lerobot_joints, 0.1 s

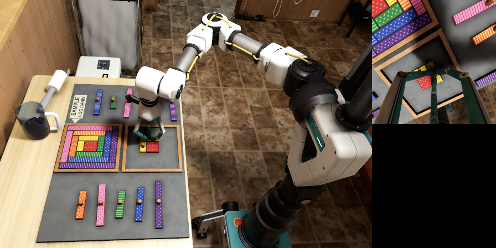R joints 87 56 -88 122 84 -89 -145, 520 -230 35, -1 -1 -100, -86 -51 2, 10, tips 0 -10 199, 10 6 200, -10 6 199. Torso joints 288. Base. Camera 530 456 953, -13 -63 -77, -99 7 11
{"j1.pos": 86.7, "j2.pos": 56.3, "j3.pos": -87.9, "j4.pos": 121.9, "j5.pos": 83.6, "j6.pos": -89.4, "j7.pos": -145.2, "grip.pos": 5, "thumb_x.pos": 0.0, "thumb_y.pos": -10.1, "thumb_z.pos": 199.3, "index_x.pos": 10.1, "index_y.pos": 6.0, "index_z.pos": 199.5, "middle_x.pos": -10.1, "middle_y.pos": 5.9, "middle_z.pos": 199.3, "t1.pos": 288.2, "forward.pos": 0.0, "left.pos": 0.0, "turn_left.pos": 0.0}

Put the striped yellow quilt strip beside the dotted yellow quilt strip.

{"j1.pos": 86.7, "j2.pos": 56.3, "j3.pos": -87.9, "j4.pos": 121.9, "j5.pos": 83.6, "j6.pos": -89.4, "j7.pos": -145.2, "grip.pos": 0, "thumb_x.pos": 0.0, "thumb_y.pos": -7.8, "thumb_z.pos": 198.9, "index_x.pos": 7.6, "index_y.pos": 4.5, "index_z.pos": 198.1, "middle_x.pos": -7.6, "middle_y.pos": 4.4, "middle_z.pos": 197.8, "t1.pos": 288.2, "forward.pos": 0.0, "left.pos": -0.2, "turn_left.pos": 0.0}
